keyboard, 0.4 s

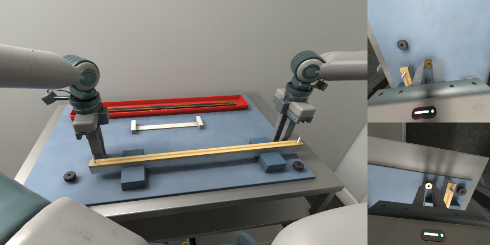R 336 452 547, 0 100 0, 18 0 -98, 21. L -230 452 455, 0 100 0, -18 0 98, 21. Base. Camera 479, 2 58 82, 100 -3 0

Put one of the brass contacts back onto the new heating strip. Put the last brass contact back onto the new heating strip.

R> r20 x21 L> a1 r20 w1 x21
